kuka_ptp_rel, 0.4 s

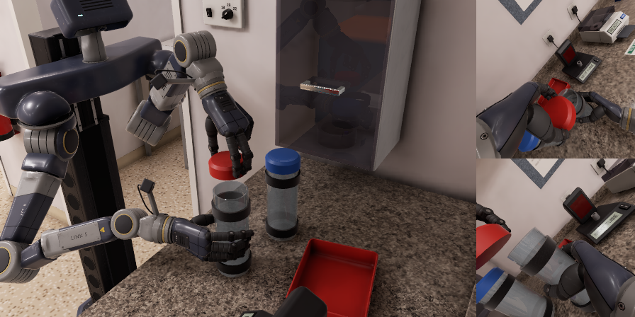R joints 67 46 -84 108 14 -22 120, 588 -139 106, 54 84 -6, 84 -54 3, 57, tips 15 12 124, 20 88 128, 4 80 125, -12 84 122, -28 87 109. L joints -54 96 35 52 -51 -99 -3, 553 -123 243, 0 1 -100, -95 32 1, 71, tips 15 -5 125, 23 -91 125, 6 -91 125, -10 -42 56, -22 -42 51. Torso joints 494. Camera 1027 -745 676, -51 71 -48, 82 57 -3

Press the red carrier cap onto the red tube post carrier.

R: PTP_REL {A1 0.08, A2 -0.03, A3 -0.03, A4 0.10, A5 -0.02, A6 -0.03, A7 -0.01}
R: GRIP(41.2)
L: PTP_REL {A1 2.97, A2 2.31, A3 0.98, A4 -10.70, A5 2.57, A6 5.82, A7 2.67}
L: GRIP(55.8)
